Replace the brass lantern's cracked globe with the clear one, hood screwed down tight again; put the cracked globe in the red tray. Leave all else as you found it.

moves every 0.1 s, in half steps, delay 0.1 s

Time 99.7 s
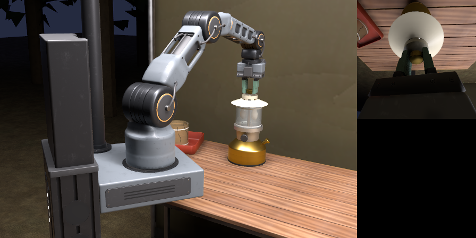C515 R569581638501600499590499457033e518518573

R500500500501500502500
hold
hold
hold
R500500500500454500500
R500500500500408500500
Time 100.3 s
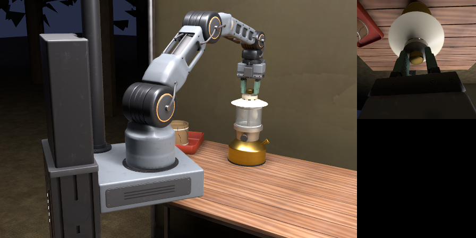C515 R569581638500600500590500457037e518519573

R500500500501386502500
R500498500501384502500
R500498500503384501500
R500498500502384499500
R499500498500384500500
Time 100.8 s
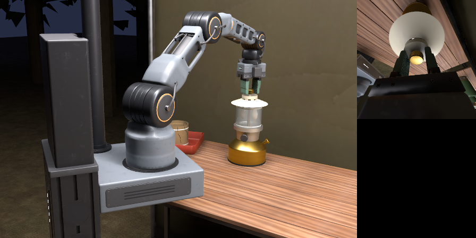C515 R569581638500600500588500548037e518519573

R500500500500386500500
R500500500501384502500
R502500499501384502500
R502500499500384500500
R500500500502384499500
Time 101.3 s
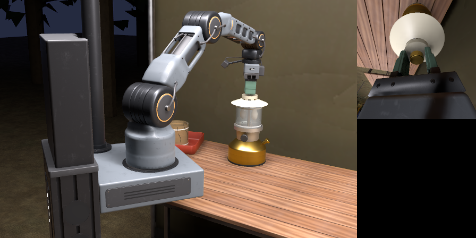C515 R569581638500600500503500600037e518519573

R498498501503384501500
R500498500501386502500
R502500499500386500500
R500500500500384500500
R499498498500384500500
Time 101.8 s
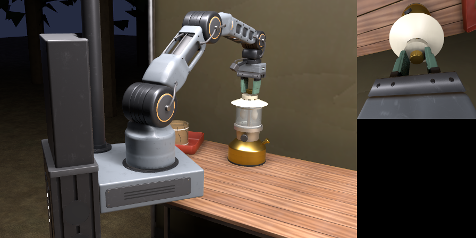C515 R570581638500600500410500544037e518519573

R500500500500384500500
R500500500500386500500
R500500500501386502500
R500498500503384501500
R500500500503384501500
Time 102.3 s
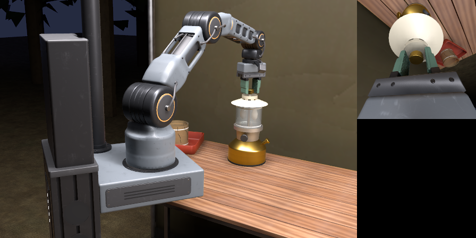C515 R569581638500600500417500445037e518519573

R500498500500384500500
R500500500500392500462
R500500500500430500500
R499500498500470500500
hold
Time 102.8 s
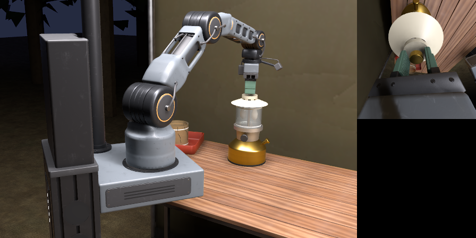C515 R569581638500600500483500401032e518519573

R499500498500506500500
R499500498500548500500
R499500498500590500500
R499500498500612500500
R499500498499616498500
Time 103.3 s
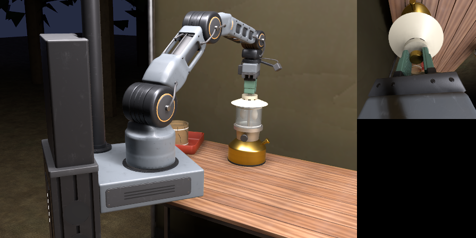C515 R569581638500600500448500415027e518519573

R499500498499618498500
R501500497497618499500
R499500498497618499500
R499500498497616499500
R499500498497616499500
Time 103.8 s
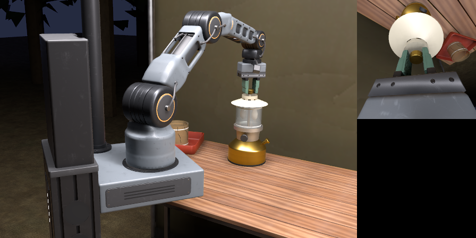C515 R569581638500600501400500493027e518518573

R499500498497616499500
R499500498496616500500
R501500497496616502500
R501500497496616502500
R499500498496616502500
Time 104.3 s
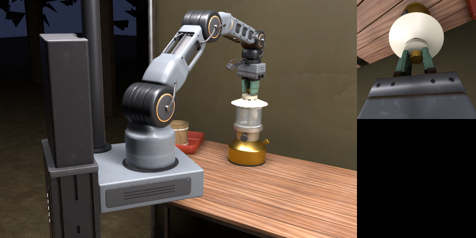C515 R570581638501600501453499588027e518518572

R499500498496614502500
R499500498496614502500
R499500498497616504500
R499500498497616504500
R499500498497616504500
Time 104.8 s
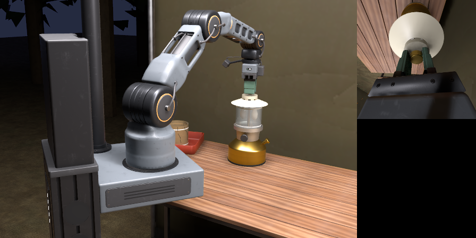C515 R570581638502600501552498586027e518518573

R499500498497616504500
R499500498499616503500
R499500498499616503500
R499500498499616503500
R499500498499608503510
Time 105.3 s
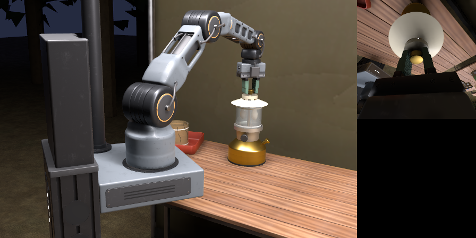C515 R570581638502600500600498498027e518518573

R499500498502570504500
R499500498502530504500
hold
hold
hold
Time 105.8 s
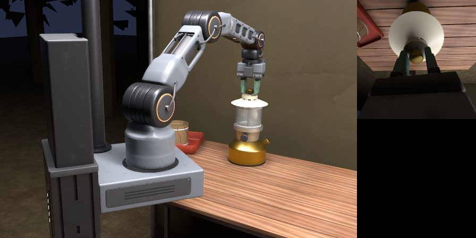C515 R569581638500600500590500457037e518518573

R500498500500500500500
hold
R500500500
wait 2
R500500500500454500500
R500500500500408500500
R500500500500386500500
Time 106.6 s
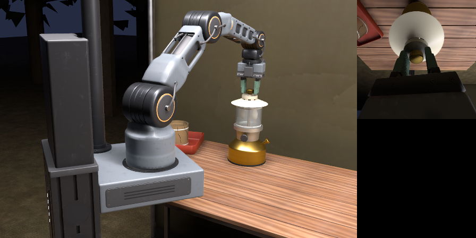C515 R569581638500600500597500477037e518518573

R500500500501384502500
R500500500501384502500
R502500499500384500500
R500500500502384499500
R500498500503384501500
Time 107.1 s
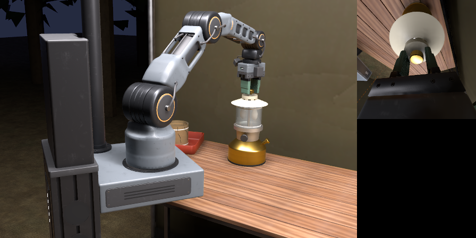C515 R570581638500600500576500565037e518519573

R500498500501386502500
R502500499500386500500
R500502500500384500500
R500500500500384500500
R500500500501384502500
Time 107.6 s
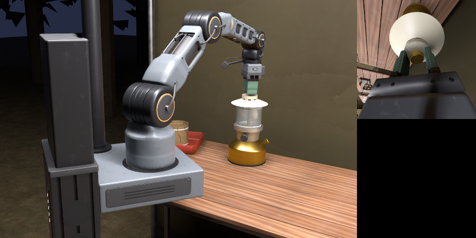C515 R570581638500600500472500596037e518519573

R500500500501384502500
R499500498502386499500
R499498498502386499500
R500498500500384500500
R501500502500384500500
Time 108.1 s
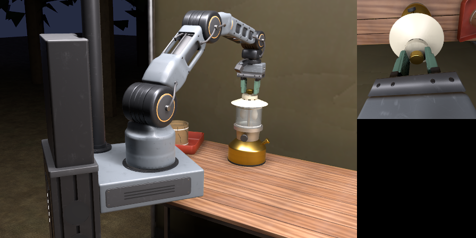C515 R569581638500600500406500535037e518518573

R500502500500386500500
R499500498501384502500
R500500500501384502500
R500500500500384500500
R500500500502386499500
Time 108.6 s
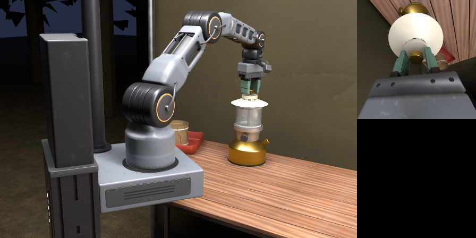C515 R569581638500600500423500436037e518519573

R500498500502392499462
R502500499500428500500
R500500500500470500500
hold
R500500500500506500500
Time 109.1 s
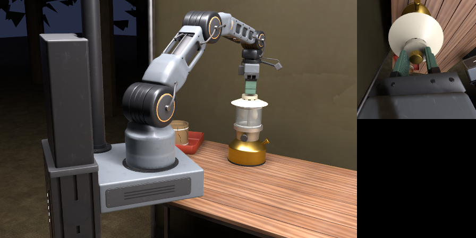C515 R569581638500600500486500401034e518518573

R500500500500546500500
R499500498500590500500
R499500498498612501500
R499500498498616501500
R499500498500616500500
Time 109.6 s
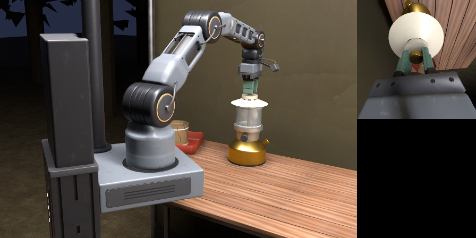C515 R569581638500600500438500421027e518519573

R499500498498616501500
R499500498498616501500
R499500498498614501500
R499500498498616501500
R499500498498616501500
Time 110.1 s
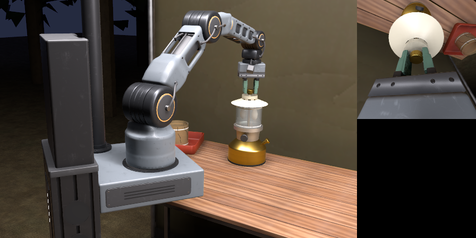C515 R569581638500600501403500524027e518518573

R499500498498616501500
R499500498498614501500
R499500498498616501500
R499500498498616501500
R499500498498616501500
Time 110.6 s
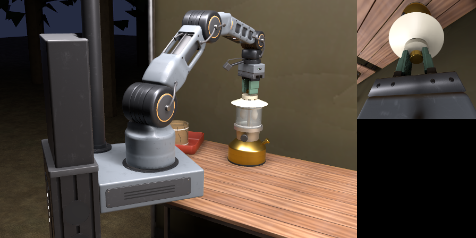C515 R570581638501600501472499596027e518518573

R499500498499616503500
R499500498499616503500
R499500498499616503500
R499500498499616503500
R499500498499616503500
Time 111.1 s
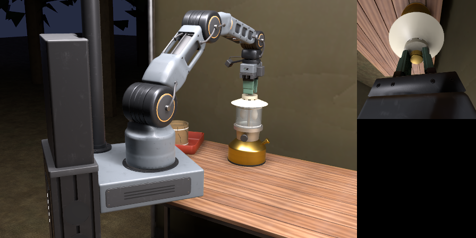C515 R570581638501600501561499579027e518518573

R499500498499616503500
R499500498499614503500
R499500498499614503500
R499500498499608503510
R499500498499572503500
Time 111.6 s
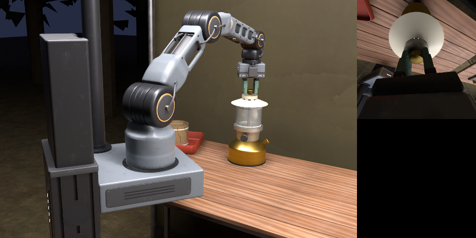C515 R569581638501600500598499478027e518518573

R499500498501530502500
hold
hold
hold
hold
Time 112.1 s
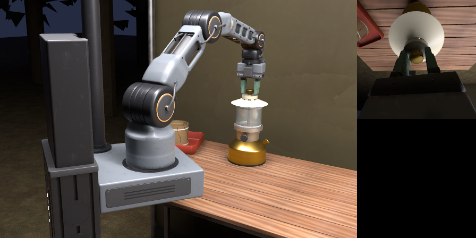C515 R569581638500600500590500457037e518518573

hold
R500500500500454500500
R500500500500408500500
R500500500500386500500
R500500500500386500500
R500500500500384500500
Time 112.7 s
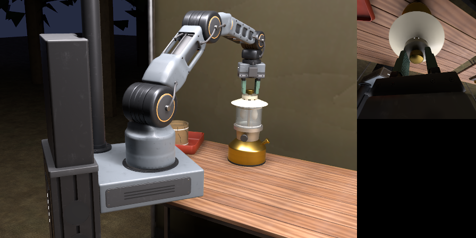C515 R569581638500600500600500508037e518518573

R500500500501384502500
R500500500501384502500
R502500499500386500500
R500500500500384500500
R500500500501384502500
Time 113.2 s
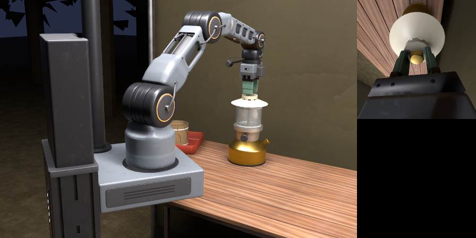C515 R570581638501600500534500594037e518518573

R500500500501384502500
R502500499502386499500
R500498500502386499500
R500498500500384500500
R500500500500384500500
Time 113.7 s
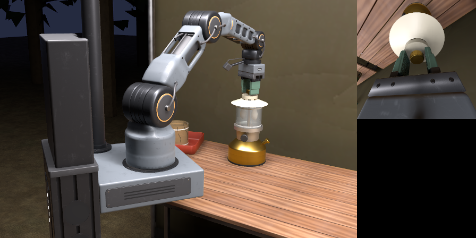C515 R570581638501600500444500583037e518518573

R500502500501384502500
R500500500501384502500
R500500500500384500500
R500500500500386500500
R500500500500386500500
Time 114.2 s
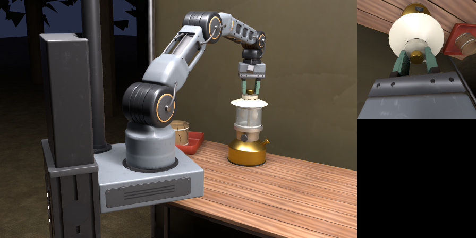C515 R570581638500600500400500493037e518519573

R500500500500384500500
R500500500502384499500
R500498500503384501500
R502498499501392502462
R502500499500430500500
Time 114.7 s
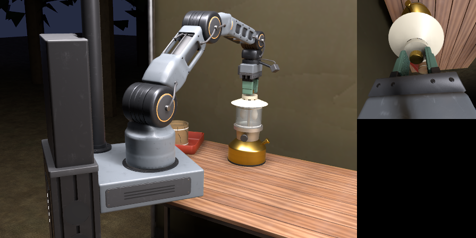C515 R569581638500600500455500411037e518519573

R500500500500470500500
hold
R500500500500506500500
R499500498500546500500
R499500498500590500500
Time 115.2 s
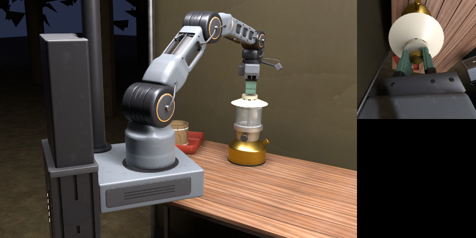C515 R570581638500600500484500401027e518519573

R500500500500612500500
R500500500499614498500
R500500500497616499500
R500500500497616499500
R500500500497616499500
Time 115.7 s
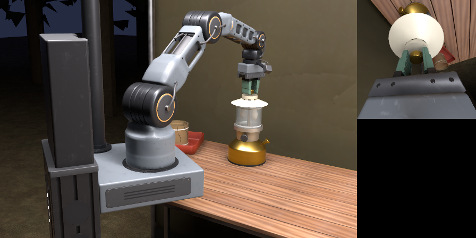C515 R570581638500600501407500463027e518518573

R500500500498614501500
R500500500498614501500
R500500500498616501500
R500500500496616502500
R500500500496616502500
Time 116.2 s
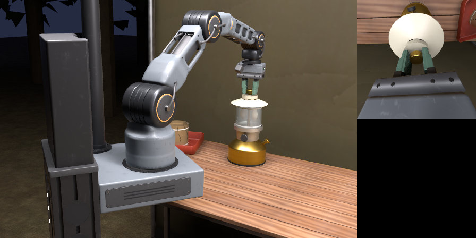C515 R569581638501600501421500561027e518518573

R500500500498616501500
R500500500498616501500
R502500499499616503500
R502500499499616503500
R502500499499616503500
